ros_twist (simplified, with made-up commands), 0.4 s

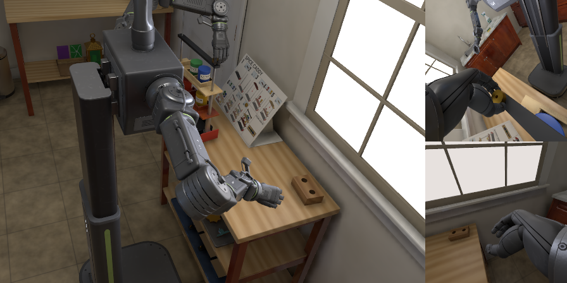R 371 -330 303, 46 54 -71, 76 -64 0, 24, tips 13 21 104, 18 58 106, 3 58 105, -11 58 103, -23 60 91. L 454 310 422, -1 0 -100, 25 97 -1, 23, tips 12 -21 104, 18 -57 106, 3 -57 105, -11 -51 102, -23 -52 92. Base. Camera -264 -1059 1240, 38 68 -63, 91 -40 11

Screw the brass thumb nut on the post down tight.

right_twist: {linear: {x: 0.000, y: 0.000, z: 0.000}, angular: {x: 0.00, y: 0.00, z: 0.00}}
right_gripper: {position: 0.024}
right_thumb: {thumb_x: 0.000, thumb_y: 0.000, thumb_z: 0.000}
right_index: {index_x: 0.000, index_y: 0.000, index_z: 0.000}
right_middle: {middle_x: 0.000, middle_y: 0.000, middle_z: 0.000}
right_ring: {ring_x: 0.000, ring_y: 0.000, ring_z: 0.000}
right_little: {little_x: 0.000, little_y: 0.000, little_z: 0.000}
left_twist: {linear: {x: 0.001, y: -0.001, z: 0.000}, angular: {x: 0.00, y: 0.00, z: 0.50}}
left_gripper: {position: 0.026}
left_thumb: {thumb_x: -0.002, thumb_y: 0.029, thumb_z: 0.006}
left_index: {index_x: 0.003, index_y: -0.026, index_z: 0.006}
left_middle: {middle_x: 0.000, middle_y: -0.012, middle_z: 0.003}
left_ring: {ring_x: 0.000, ring_y: -0.004, ring_z: 0.000}
left_little: {little_x: 0.000, little_y: -0.004, little_z: 0.000}
cmd_vel: {linear: {x: 0.000, y: 0.000}, angular: {z: 0.000}}
